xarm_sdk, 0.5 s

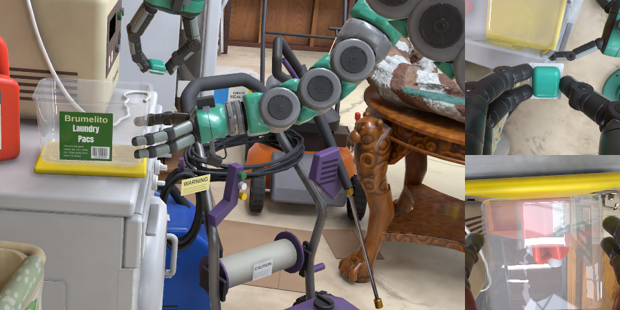R 823 -128 947, 94 26 -23, -27 96 0, 119, tips 0 -69 146, 12 67 147, -12 69 147. L 787 -51 1096, 23 -10 -97, -90 -41 -17, 24, tips 0 24 145, 12 -17 146, -12 -17 146. Camera 497 1088 1379, 13 -93 -34, -98 -17 9
right.set_servo_cartesian([822.8, -128.4, 947.3, -179.5, 76.9, -163.8])
right.set_gripper_position(804)
right.move_thumb(0.0, -68.7, 146.0)
right.move_index(11.5, 66.8, 146.9)
right.move_middle(-11.5, 68.5, 146.7)
left.set_servo_cartesian([786.6, -51.1, 1095.9, -170.1, -10.8, -67.6])
left.set_gripper_position(164)
left.move_thumb(0.0, 24.4, 145.0)
left.move_index(11.5, -17.3, 146.5)
left.move_middle(-11.5, -16.7, 146.2)

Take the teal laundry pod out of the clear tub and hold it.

right.set_servo_cartesian([823.7, -128.7, 945.1, -180.1, 75.8, -164.4])
right.set_gripper_position(839)
right.move_thumb(0.0, -71.8, 145.9)
right.move_index(11.5, 70.1, 146.8)
right.move_middle(-11.5, 71.9, 146.4)
left.set_servo_cartesian([786.6, -51.1, 1096.0, -170.1, -10.7, -67.6])
left.set_gripper_position(66)
left.move_thumb(0.0, 19.9, 144.1)
left.move_index(11.5, -13.4, 145.5)
left.move_middle(-11.5, -13.0, 144.7)
